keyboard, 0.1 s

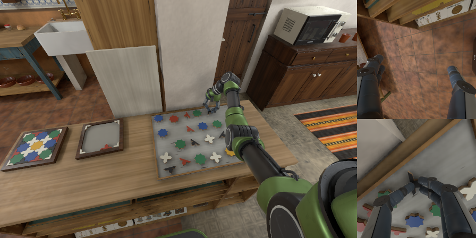R 205 661 694, 2 100 -1, 94 -2 -33, 8, tips 0 -13 144, 12 12 146, -12 13 147. L -509 849 -52, -44 90 4, 89 44 -9, 126, tips 0 75 145, 12 -74 147, -12 -74 146. Base. Head -12 47. Camera 1499, 0 73 68, 100 0 0

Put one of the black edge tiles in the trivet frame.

R> a2 r7 s3 q1 x8
